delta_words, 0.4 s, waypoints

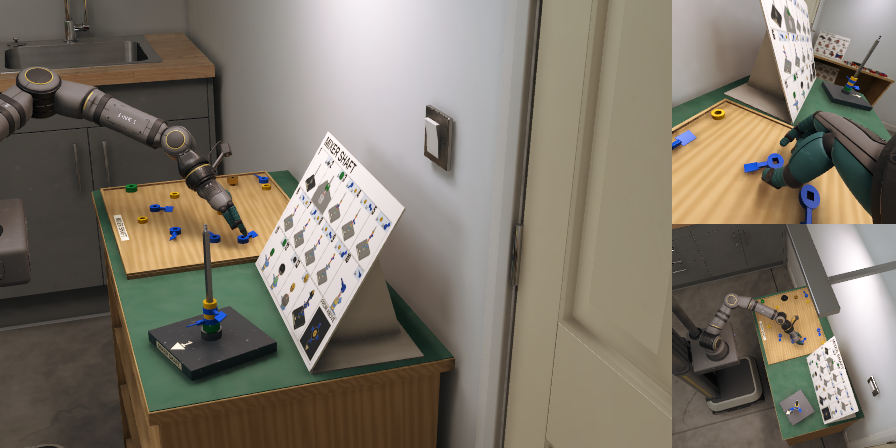R -195 719 1737, 48 87 14, 29 0 -96, 24, tips 13 14 104, 12 64 105, 5 36 62. Base. Camera 760, 0 38 93, 100 0 0

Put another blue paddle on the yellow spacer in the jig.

R right 2 down 22 near 5 tipaway 0 close 10t500506500i500492500m500500500 B500500500
